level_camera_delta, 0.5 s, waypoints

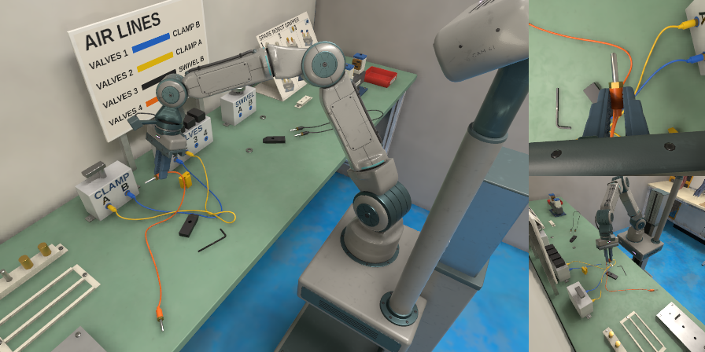R -275 609 704, -27 93 -25, -69 -1 72, 12. Base. Camera 810, 0 66 75, 100 0 0

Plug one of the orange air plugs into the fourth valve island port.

R530510646500568499488 B500500500
